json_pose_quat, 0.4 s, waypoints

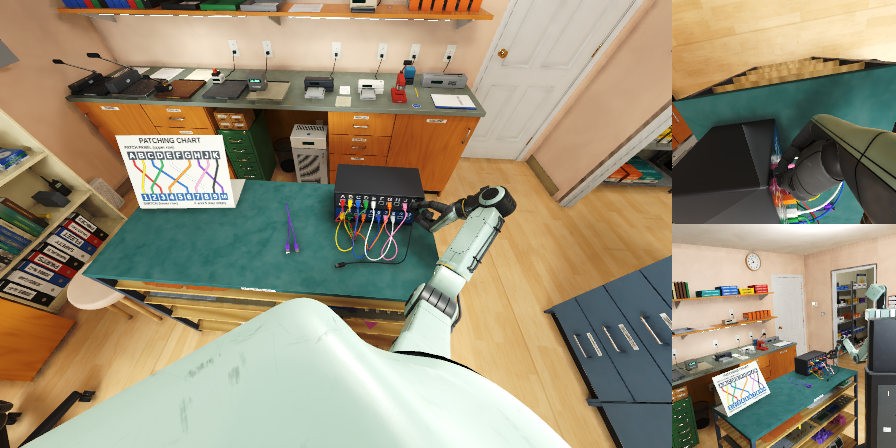R 607 390 995, -20 96 -21, -17 -25 -95, 0, tips 15 50 147, 21 73 151, 8 54 75, -13 52 67. Base. Head 59 52. Camera 69 63 1606, 32 53 -79, 86 -51 0
{"arm": {"position": [0.607, 0.390, 0.995], "rotation": [0.612, -0.779, 0.007, 0.134], "gripper": 0.000, "thumb": [0.015, 0.050, 0.147], "index": [0.021, 0.073, 0.151], "middle": [0.008, 0.054, 0.075], "ring": [-0.013, 0.052, 0.067]}, "base": [0.000, 0.000, 0.000], "head": [1.030, 0.907]}

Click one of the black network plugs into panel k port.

{"arm": {"position": [0.606, 0.397, 0.995], "rotation": [0.620, -0.776, 0.023, 0.110], "thumb": [0.027, 0.078, 0.134], "index": [0.027, 0.038, 0.134], "middle": [0.008, 0.053, 0.076], "ring": [-0.013, 0.051, 0.068]}, "base": [0.000, 0.000, -0.001]}
